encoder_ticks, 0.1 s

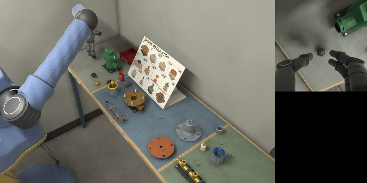R joints 113 -11 -121 69 -64 33 -56, 827 251 72, 0 0 -100, -68 -73 0, 49, tips 0 -37 177, 15 36 178, -15 35 178. Torso joints 566. Base. Camera -140 -1196 1233, 51 52 -68, 70 -72 -2
3339,1928,674,2838,1315,2423,1412,49,0,-37,177,15,36,178,-15,35,178,566,0,0,2048

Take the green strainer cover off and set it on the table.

3370,1935,687,2831,1283,2457,1418,50,0,-37,177,15,36,179,-15,35,177,566,0,0,2048
